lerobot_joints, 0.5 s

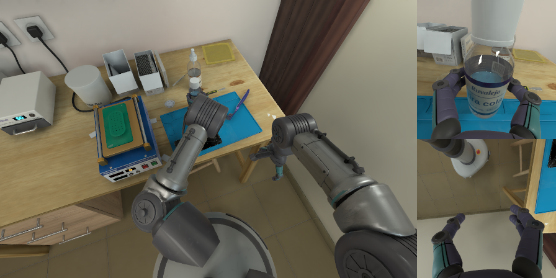R joints 152 -9 48 84 -16 -71 -5, 284 39 200, 0 -1 -100, 55 84 -1, 60, tips 0 -35 96, 8 36 97, -8 36 97. L joints 118 6 -17 95 54 58 79, 423 434 101, 48 87 -14, 88 -48 0, 45, tips 0 29 95, 8 -27 97, -8 -28 96. Torso joints 289. Camera 33 43 665, 39 32 -86, 63 -77 0
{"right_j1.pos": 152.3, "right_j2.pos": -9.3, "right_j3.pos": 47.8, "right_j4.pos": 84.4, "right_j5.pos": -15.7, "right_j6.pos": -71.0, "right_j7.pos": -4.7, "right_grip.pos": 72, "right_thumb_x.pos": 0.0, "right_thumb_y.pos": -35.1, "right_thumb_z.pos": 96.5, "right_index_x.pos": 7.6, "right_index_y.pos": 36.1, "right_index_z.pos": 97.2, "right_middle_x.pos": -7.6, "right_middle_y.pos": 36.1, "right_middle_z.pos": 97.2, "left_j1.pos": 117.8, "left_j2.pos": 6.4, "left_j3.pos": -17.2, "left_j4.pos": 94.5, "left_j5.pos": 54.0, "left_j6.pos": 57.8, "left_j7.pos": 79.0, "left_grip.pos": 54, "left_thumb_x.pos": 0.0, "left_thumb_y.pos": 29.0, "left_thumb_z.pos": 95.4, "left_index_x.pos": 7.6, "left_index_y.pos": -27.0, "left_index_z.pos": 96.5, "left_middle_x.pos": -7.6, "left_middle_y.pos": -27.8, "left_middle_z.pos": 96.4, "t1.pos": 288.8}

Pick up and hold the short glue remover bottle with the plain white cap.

{"right_j1.pos": 151.6, "right_j2.pos": -11.5, "right_j3.pos": 43.9, "right_j4.pos": 77.2, "right_j5.pos": -13.5, "right_j6.pos": -75.3, "right_j7.pos": 49.1, "right_grip.pos": 66, "right_thumb_x.pos": 0.0, "right_thumb_y.pos": -33.5, "right_thumb_z.pos": 96.3, "right_index_x.pos": 7.6, "right_index_y.pos": 33.2, "right_index_z.pos": 96.7, "right_middle_x.pos": -7.6, "right_middle_y.pos": 33.2, "right_middle_z.pos": 96.7, "left_j1.pos": 127.7, "left_j2.pos": -8.6, "left_j3.pos": -4.9, "left_j4.pos": 115.2, "left_j5.pos": 53.9, "left_j6.pos": 66.7, "left_j7.pos": 86.7, "left_grip.pos": 36, "left_thumb_x.pos": 0.0, "left_thumb_y.pos": 5.7, "left_thumb_z.pos": 89.6, "left_index_x.pos": 7.6, "left_index_y.pos": -7.4, "left_index_z.pos": 92.5, "left_middle_x.pos": -7.6, "left_middle_y.pos": -8.1, "left_middle_z.pos": 92.4, "t1.pos": 288.5}
